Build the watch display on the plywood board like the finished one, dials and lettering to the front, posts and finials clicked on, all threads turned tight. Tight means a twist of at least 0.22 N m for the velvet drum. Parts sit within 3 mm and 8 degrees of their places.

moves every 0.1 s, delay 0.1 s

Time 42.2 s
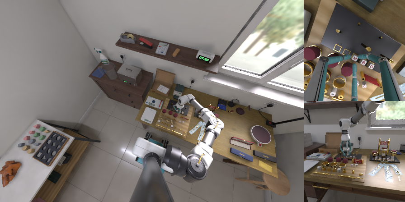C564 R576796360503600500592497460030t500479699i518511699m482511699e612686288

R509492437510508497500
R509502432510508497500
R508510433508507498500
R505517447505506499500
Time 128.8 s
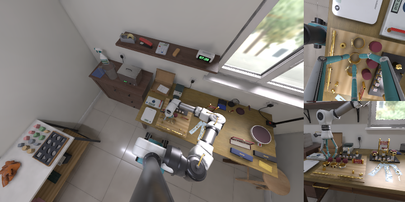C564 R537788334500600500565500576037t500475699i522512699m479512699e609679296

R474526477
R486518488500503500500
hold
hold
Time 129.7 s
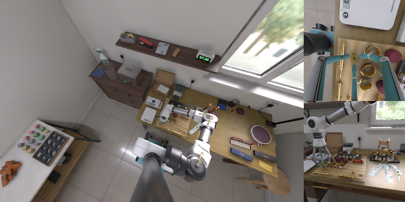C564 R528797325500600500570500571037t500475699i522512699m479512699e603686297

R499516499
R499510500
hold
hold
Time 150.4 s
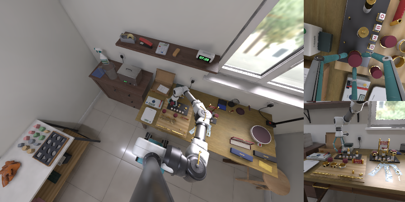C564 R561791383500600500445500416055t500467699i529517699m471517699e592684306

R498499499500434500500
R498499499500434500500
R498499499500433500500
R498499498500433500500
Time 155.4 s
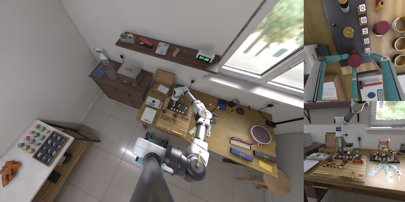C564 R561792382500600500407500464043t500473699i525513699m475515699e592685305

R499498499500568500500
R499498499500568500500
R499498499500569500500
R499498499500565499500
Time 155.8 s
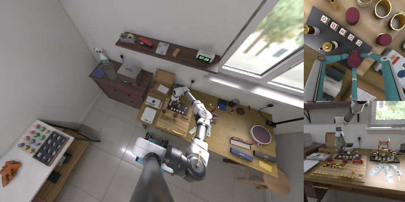C564 R561792382500600500409500541043t500473699i524513699m475515699e592685305

R499498499500547499500
hold
R499498500500509500500
hold
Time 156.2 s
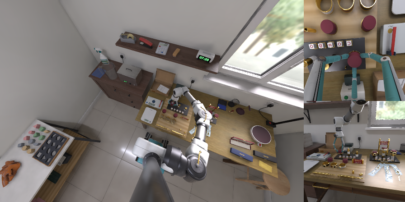C564 R561792382501600500448500585043t500473699i524514699m475515699e592686305

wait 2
Rt500507498i490496497m509494497
Rt500501500i500500501m500500501
R499498499500498500500t500499500i501500500m499500500
R499498499500493500500t500499500i501501500m499501500
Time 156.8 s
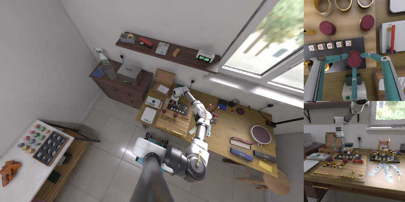C564 R561792382500600500449500586046t500472699i526514700m474515700e592686305

R499498499500474500500t500498499i501501499m498501499
R500499500500453500500t500498500i502501500m498501500
R499499500500438500500t500497500i502501500m498501500
R499499500500432500500i502501500
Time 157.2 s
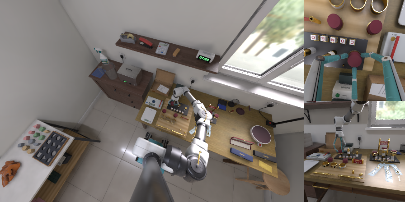C564 R562791382500600500423500564050t500469699i528515699m472516699e593686305

R498499500500430500500
R499499500500429500500t500499501i501501500
R498499500500429500500t500499501m499500500
R498498500500429500500
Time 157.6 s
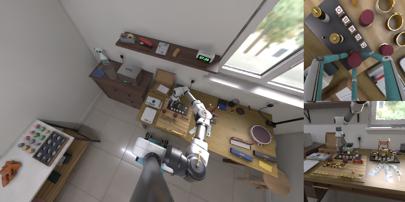C564 R562792382500600500401500488054t500467699i529516699m471517699e592685305

R498498500501430500500
R498498500501430500500
R498499500501430500500
R498499499500429500500
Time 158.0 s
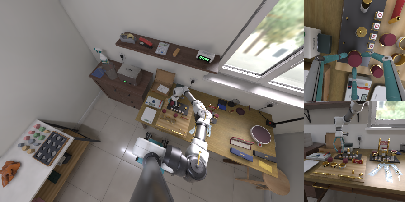C564 R561791383500600500441500419054t500467700i529516699m471517699e592685306

R498499499500429499500
R498499499500429500500
R498499499500429500500
R498499498500430500500
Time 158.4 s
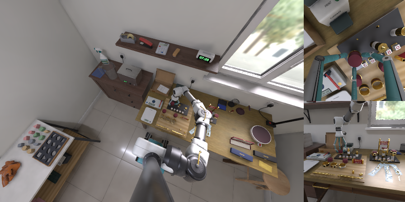C564 R561791383500600500520500402054t500467700i529516699m471517699e592684306

R498498498500430500500
R499498498500430500500
R499499498500429500500
R499499498500429500500
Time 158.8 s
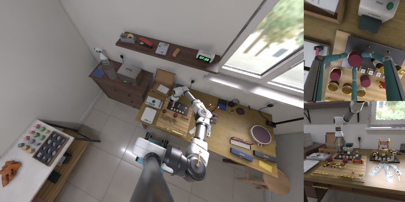C564 R561791382500600500586500448054t500467700i529516699m471517699e592684306

R499499499500429500500
R499499499500429500500
R499499499500429500500
R499499499500430500500
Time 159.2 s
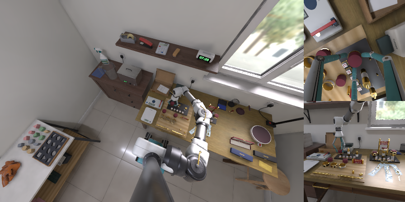C564 R561791382500600500596500529054t500467700i529516699m471517699e592683306

R500498499500430500500
R500498499500433500500
R500498499500452500500
hold
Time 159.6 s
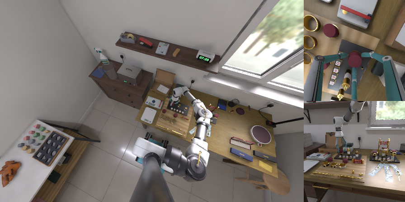C564 R561791382500600500546500589054t500467700i529516699m471517699e592683306

R499499499500491500500
hold
hold
hold
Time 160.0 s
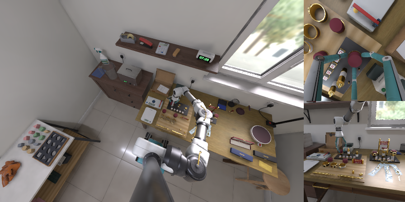C564 R561791382500600500533500594054t500467700i529517699m471517699e593683306

Rt500505500i496498500m504498500
hold
R498498500500502500500t500505500i496498500m504498500
R498498500500506500500t500505500i499500500m504498500
R498499499500525500500t500505500m501500500
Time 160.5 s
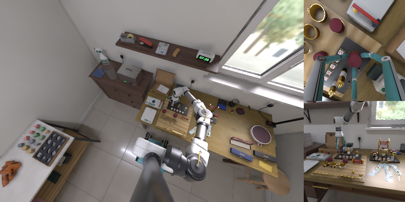C564 R561791382500600500534500594047t500472700i527515700m474515700e593683306

R498499499500545500500t500503499i496498499m504498499
R498499500500560500500t500508498i488493497m511493497
R498499500500566500500t500513496i480489494m518488494
R498499500500569500500t500515496i479489494m519487494
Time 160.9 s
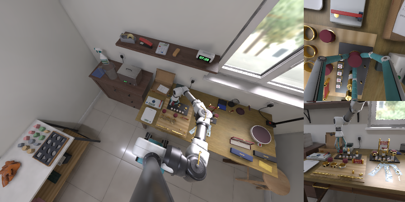C564 R561791382500600500576500565044t500474699i526514699m475515699e592683306

R498498500500569500500m519488494
R498498500500569499500t500514496
R499498500500569499500i479490494
R499498500500569500500e498499502
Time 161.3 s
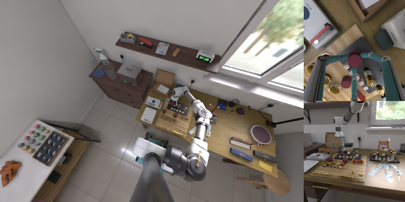C564 R561792382500600500600500490043t500474699i525514699m475515699e592684306

R499498500500570500500
R499498500500569500500
R499498499500569500500
R499498499500569500500
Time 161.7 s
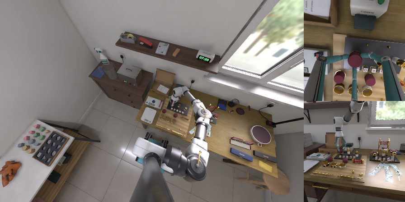C564 R561792383500600500562500421043t500475699i525514699m475515699e591683306

R499498499500569500500
R499498499500569499500
R499498499500570499500
R499498499500570500500i479491494
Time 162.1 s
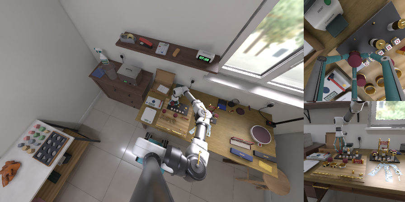C564 R561792383500600500486500401043t500474699i525514699m475514699e592684306

R499498499500569500500
R499498499500569500500
R499498499500569500500
R498498499500569500500
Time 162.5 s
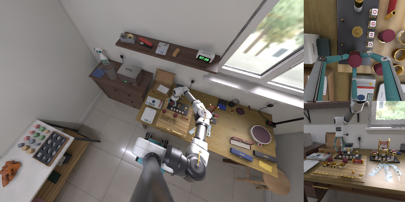C564 R561792383500600500418500442043t500474699i525514699m475514699e591684306

R498498499500569500500
R498498499500569500500
R498498499500569500500
R498497499500569500500i478492494
